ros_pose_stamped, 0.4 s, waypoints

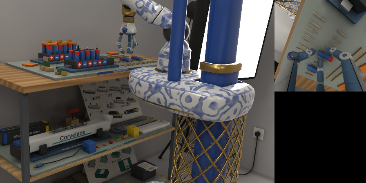R 461 -123 936, -1 0 -100, 100 5 -1, 30, tips 0 -23 147, 20 11 147, -20 12 147. Base. Camera -839 1209 1186, 65 -72 -24, -73 -68 5
pose: {position: {x: 0.4612, y: -0.1231, z: 0.9357}, orientation: {x: -0.690, y: -0.724, z: 0.004, w: 0.001}}
gripper: {position: 0.0302}
thumb: {thumb_x: 0.0000, thumb_y: -0.0232, thumb_z: 0.1465}
index: {index_x: 0.0197, index_y: 0.0112, index_z: 0.1469}
middle: {middle_x: -0.0202, middle_y: 0.0120, middle_z: 0.1469}
base: {forward: 0.0000, left: 0.0000, turn_left: 0.000}

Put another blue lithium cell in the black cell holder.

pose: {position: {x: 0.4605, y: -0.1438, z: 0.9085}, orientation: {x: -0.710, y: -0.704, z: 0.003, w: 0.002}}
gripper: {position: 0.0304}
thumb: {thumb_x: 0.0000, thumb_y: -0.0233, thumb_z: 0.1465}
index: {index_x: 0.0196, index_y: 0.0120, index_z: 0.1469}
middle: {middle_x: -0.0195, middle_y: 0.0116, middle_z: 0.1470}
base: {forward: 0.0001, left: 0.0000, turn_left: 0.000}
